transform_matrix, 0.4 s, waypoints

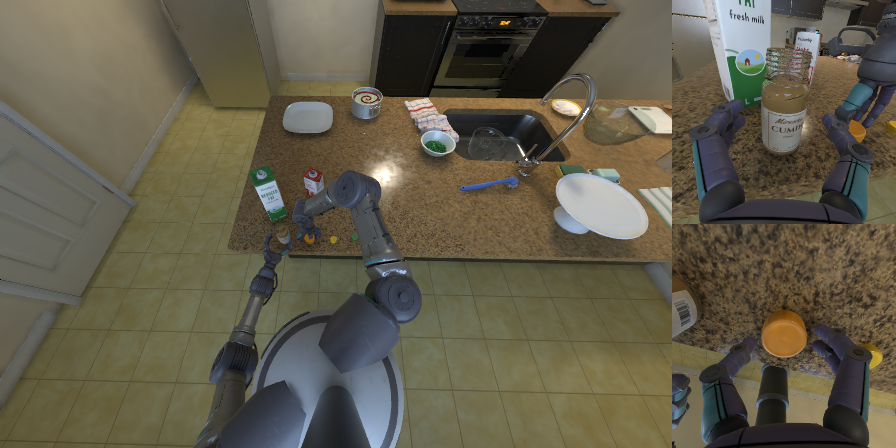R 362 -230 930, 0 0 -100, -36 -93 0, 47, tips 0 -29 96, 8 30 97, -8 29 97. L 414 -145 962, 56 -83 -4, -83 -56 0, 65, tips 0 39 96, 8 -38 97, -8 -38 97. Camera 29 -46 1675, 36 -34 -87, -69 -72 0
right matrix: 0.932 -0.363 0.000 0.362 -0.363 -0.932 0.000 -0.230 0.000 0.000 -1.000 0.930; gripper: 0.047; thumb: 0.000 -0.029 0.096; index: 0.008 0.030 0.097; middle: -0.008 0.029 0.097
left matrix: 0.019 -0.829 0.559 0.414 -0.032 -0.560 -0.828 -0.145 0.999 -0.002 -0.037 0.962; gripper: 0.065; thumb: 0.000 0.039 0.096; index: 0.008 -0.038 0.097; middle: -0.008 -0.038 0.097

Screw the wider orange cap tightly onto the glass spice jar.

right matrix: 0.932 -0.364 0.001 0.362 -0.364 -0.932 -0.001 -0.230 0.001 0.000 -1.000 0.927; gripper: 0.050; thumb: 0.000 -0.031 0.096; index: 0.008 0.031 0.097; middle: -0.008 0.030 0.097
left matrix: 0.019 -0.828 0.560 0.422 -0.032 -0.560 -0.828 -0.155 0.999 -0.003 -0.037 0.960
